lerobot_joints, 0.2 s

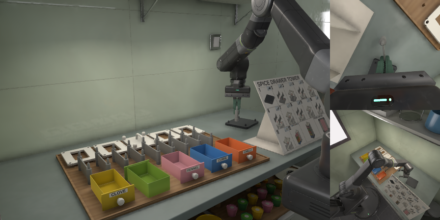R joints 20 59 60 0 61 30, 634 -279 100, 0 1 -100, 77 64 0, 3. Torso joints 515. Base. Camera -141 702 410, 78 -57 -24, -59 -80 -3
{"j1.pos": 20.2, "j2.pos": 58.8, "j3.pos": 60.0, "j4.pos": 0.3, "j5.pos": 61.2, "j6.pos": 30.0, "grip.pos": 3, "t1.pos": 515.4, "forward.pos": 0.0, "left.pos": 0.0, "turn_left.pos": 0.0}

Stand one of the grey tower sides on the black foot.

{"j1.pos": 23.1, "j2.pos": 61.1, "j3.pos": 55.5, "j4.pos": 0.4, "j5.pos": 63.3, "j6.pos": 36.1, "grip.pos": 0, "t1.pos": 515.4, "forward.pos": 0.0, "left.pos": 0.0, "turn_left.pos": 0.0}
